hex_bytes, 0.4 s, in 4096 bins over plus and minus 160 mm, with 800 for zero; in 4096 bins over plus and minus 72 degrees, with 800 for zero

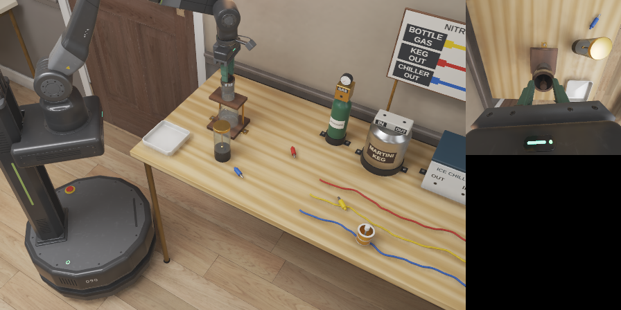R -24 951 1305, 0 100 0, -42 0 -91, 36. Base. Camera 1184, 0 72 70, 100 1 0

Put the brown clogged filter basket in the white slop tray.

8008048027FB7FD801FEF800800800
